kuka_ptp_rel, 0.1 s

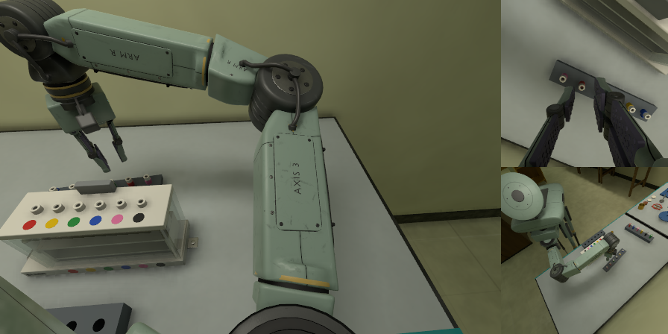R joints -17 110 -77 93 -68 102 -128, 420 462 141, -1 -1 -100, -88 47 1, 26. Torso joints 610. Base. Head 26 46. Camera 228 35 481, 62 30 -72, 44 -90 0

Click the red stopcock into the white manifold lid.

PTP_REL {A1 -0.31, A2 -0.75, A3 -2.16, A4 -0.07, A5 -1.09, A6 -1.82, A7 5.69}
